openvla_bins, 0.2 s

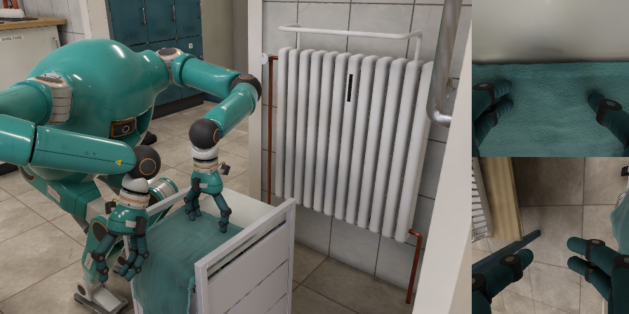R -246 238 833, -25 96 8, 61 9 79, 35, tips 0 -27 145, 12 26 146, -12 26 146. L -69 161 1031, 1 92 40, 76 25 -60, 80, tips 0 49 145, 12 -48 147, -12 -48 147. Camera 1076, -2 -92 -40

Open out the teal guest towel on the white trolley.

128 128 128 128 128 128 72 128 128 128 128 128 128 128 128 128 128 128 128 128 128 128 161 128 128 129 128 127 127 128 128 128
